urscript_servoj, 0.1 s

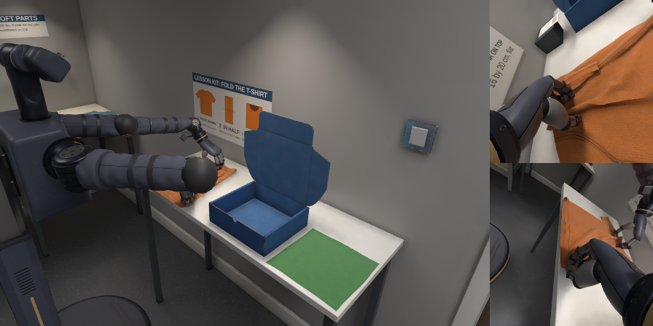R joints 98 58 -123 118 90 -29 -14, 438 -162 835, 0 -1 -100, 37 93 -1, 3, tips 17 44 119, 20 59 123, 4 65 123, -13 64 121, -27 66 110. L joints 78 -7 -60 8 92 -65 -69, 707 6 836, 0 0 -100, -30 95 0, 40, tips 16 -20 124, 21 -75 125, 4 -74 125, -12 -69 122, -28 -71 109. Torso joints 645. Base. Camera -173 -1077 1549, 64 63 -44, 71 -71 1
servoj([1.7178, 1.0148, -2.1435, 2.0617, 1.5716, -0.5142, -0.2410]) # right
rq_move(248) # right
set_thumb([0.017, 0.044, 0.119]) # right
set_index([0.020, 0.059, 0.123]) # right
set_middle([0.004, 0.065, 0.123]) # right
set_ring([-0.013, 0.064, 0.121]) # right
set_little([-0.027, 0.066, 0.110]) # right
servoj([1.3532, -0.1228, -1.0510, 0.1347, 1.6103, -1.1317, -1.2046]) # left
rq_move(150) # left
set_thumb([0.016, -0.020, 0.124]) # left
set_index([0.021, -0.075, 0.125]) # left
set_middle([0.004, -0.074, 0.125]) # left
set_ring([-0.012, -0.069, 0.122]) # left
set_little([-0.028, -0.071, 0.109]) # left
set_torso([0.645])
set_base([0.000, 0.000, 0.0000])

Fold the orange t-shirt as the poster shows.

servoj([1.7139, 1.0084, -2.1430, 2.0533, 1.5776, -0.5163, -0.2447]) # right
rq_move(255) # right
set_thumb([0.018, 0.054, 0.116]) # right
set_index([0.020, 0.051, 0.121]) # right
set_middle([0.004, 0.060, 0.123]) # right
set_ring([-0.013, 0.061, 0.121]) # right
set_little([-0.027, 0.063, 0.110]) # right
servoj([1.3517, -0.1260, -1.0509, 0.1250, 1.6096, -1.1292, -1.2101]) # left
rq_move(149) # left
set_thumb([0.015, -0.019, 0.125]) # left
set_index([0.021, -0.073, 0.125]) # left
set_middle([0.004, -0.073, 0.126]) # left
set_ring([-0.013, -0.069, 0.122]) # left
set_base([0.000, 0.000, 0.0004])
